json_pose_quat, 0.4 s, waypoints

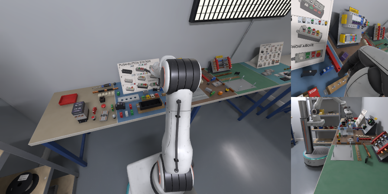R 680 -252 965, 2 0 -100, 53 -85 1, 40, tips 21 24 177, 21 108 178, 9 62 105, -14 57 93, -31 56 84. Base. Head -19 45. Camera 19 129 1588, 67 -23 -71, -32 -95 0
{"arm": {"position": [0.680, -0.252, 0.965], "rotation": [0.003, 0.961, 0.276, 0.008], "gripper": 0.040, "thumb": [0.021, 0.024, 0.177], "index": [0.021, 0.108, 0.178], "middle": [0.009, 0.062, 0.105], "ring": [-0.014, 0.057, 0.093], "little": [-0.031, 0.056, 0.084]}, "base": [0.000, 0.000, 0.000], "head": [-0.329, 0.784]}

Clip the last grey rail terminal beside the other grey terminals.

{"arm": {"position": [0.745, -0.137, 0.960], "rotation": [0.002, 0.999, 0.034, 0.003], "middle": [0.009, 0.062, 0.104], "ring": [-0.014, 0.057, 0.094], "little": [-0.030, 0.056, 0.084]}, "head": [-0.327, 0.784]}
